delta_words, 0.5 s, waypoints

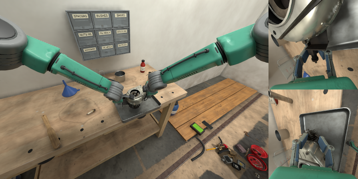R 88 434 478, -9 83 55, 12 55 -82, 35. L -96 466 447, -2 83 56, 15 56 -82, 22. Base. Head 0 40. Camera 1429, 0 64 76, 100 0 0

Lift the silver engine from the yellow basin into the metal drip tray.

R left 3 near 1 tipleft 3 L right 9 up 4 near 3 tipaway 1 cw 2 tipright 2 open 28 B500500500
